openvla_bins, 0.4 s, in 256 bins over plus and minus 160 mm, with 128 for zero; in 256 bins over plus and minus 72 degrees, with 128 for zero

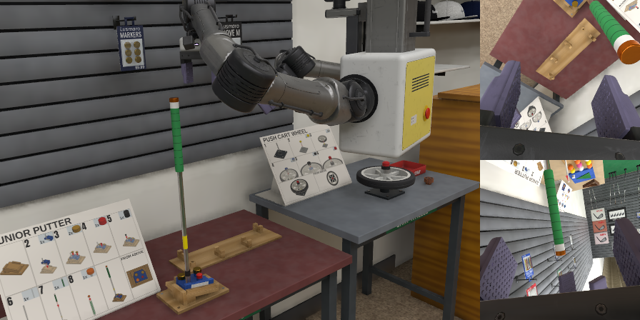R 45 -155 1328, -70 69 -17, 43 22 -87, 94. L -97 -210 1231, 3 96 27, -93 -8 37, 70. Base. Camera 774, -4 -96 -27

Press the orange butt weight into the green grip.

128 128 128 128 128 128 255 138 126 127 128 128 128 189 128 128 128
